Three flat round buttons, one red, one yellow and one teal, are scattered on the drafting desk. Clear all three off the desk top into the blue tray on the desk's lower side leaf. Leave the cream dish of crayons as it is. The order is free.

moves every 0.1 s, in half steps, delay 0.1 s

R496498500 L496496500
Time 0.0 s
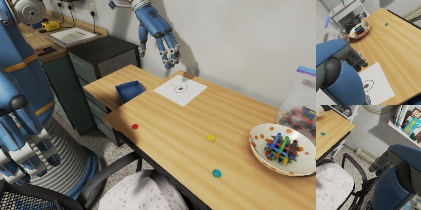C540 R422574317500600500572500431153t526483696i537667699m507668700r478668694e313444301 L493587446500600500428500569153t526517696i537333698m507332700r478331694e418433444

Li499500500m500503500
Li496500500m500531498r500517502
Li493500499m501569477r500566490
Li492500499m503584440r502592454
Li494499499m503558434r504575417
Li497500500m502523456r504532429
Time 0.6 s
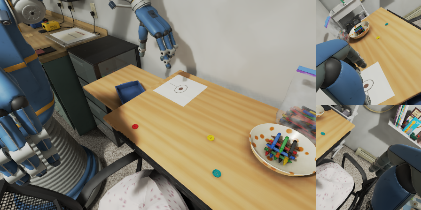C540 R422574317500600500572500431153t526483696i537667699m507668700r478668694e313444301 L493587446500600500428500569121t526517696i530333698m508407670r478403678e418433444

Lm501505483
Lm501501490r500500491
Lt500499500r500500498
L503498490500502500500t500491502i500508502
L512502477500504500500t500485502i500511502
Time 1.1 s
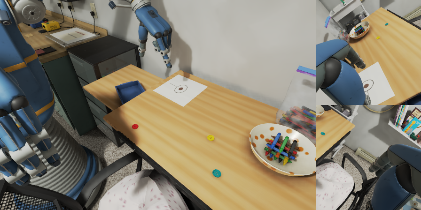C540 R422574317500600500572500431153t526483696i537667699m507668700r478668694e313444301 L493587446500600500428500569109t527517696i527334698m511430621r482435607e418433444

L524506456500506498500t500487501i500513501
L535510439500508498500
L545514420500510498500i499503498
R496496500 L554518407500512498500t500500498i499507499
L561520396498512498500t500496498i500510499
